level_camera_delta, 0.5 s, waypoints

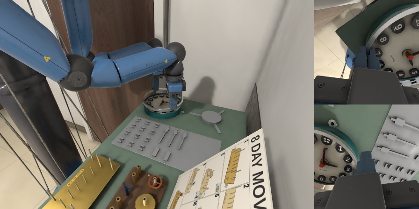R 62 382 552, 2 100 0, 9 0 -100, 0. L -15 411 772, 0 100 0, 39 0 -92, 6. Base. Camera 477, -1 56 83, 100 2 0

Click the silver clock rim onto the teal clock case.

R509504515500502502500 L500500500500500500494 B500500500
